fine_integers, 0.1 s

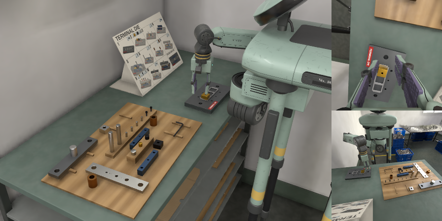R 481 -150 948, 0 -1 -100, 97 24 0, 40. Base. Camera -77 1091 1707, 43 -72 -54, -86 -51 1
48078,-14976,94804,19288,24731,-148,3966,0,0,0

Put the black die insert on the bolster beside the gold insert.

48188,-10225,94674,16657,26665,-83,3968,-17,-5,-1
